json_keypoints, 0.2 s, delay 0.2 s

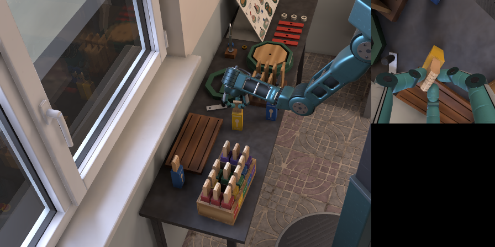R 498 205 151, 8 -6 -100, -79 61 -10, 17, tips 0 -20 152, 13 8 150, -14 8 150. Base. Camera -703 859 1527, 64 -23 -73, -42 -90 -9
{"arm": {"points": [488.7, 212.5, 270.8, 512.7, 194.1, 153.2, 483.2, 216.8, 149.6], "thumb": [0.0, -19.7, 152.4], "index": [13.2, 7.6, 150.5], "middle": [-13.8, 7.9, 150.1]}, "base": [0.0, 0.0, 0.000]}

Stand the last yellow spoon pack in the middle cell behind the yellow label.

{"arm": {"points": [478.9, 227.9, 326.6, 495.5, 212.6, 208.2, 476.2, 224.7, 206.1], "thumb": [0.0, -5.6, 145.5], "index": [5.8, -0.3, 145.4], "middle": [-6.8, -0.1, 146.1]}}
